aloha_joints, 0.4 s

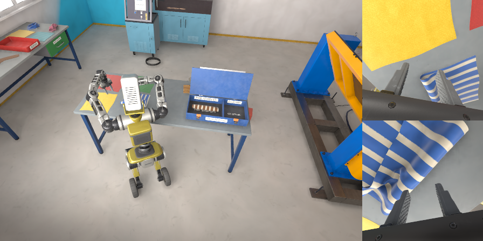R joints 121 15 -110 95 -60 79 138, 410 -18 72, 0 -1 -100, -92 -40 0, 47. L joints 115 16 -118 46 -49 94 50, 566 153 122, -9 -15 -98, 43 -90 10, 50. Torso joints 231. Base. Camera -1125 105 1386, 63 -27 -73, -37 -93 2
[2.012, 0.286, -2.052, 0.803, -0.854, 1.648, 0.880, 0.45, 2.114, 0.262, -1.913, 1.656, -1.054, 1.372, 2.407, 0.42, 0.231, 0.000, 0.000, 0.000]

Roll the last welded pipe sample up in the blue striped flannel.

[2.013, 0.286, -2.052, 0.804, -0.855, 1.648, 0.880, 0.45, 2.089, 0.228, -1.918, 1.616, -1.065, 1.363, 2.394, 0.42, 0.231, 0.000, 0.000, 0.000]
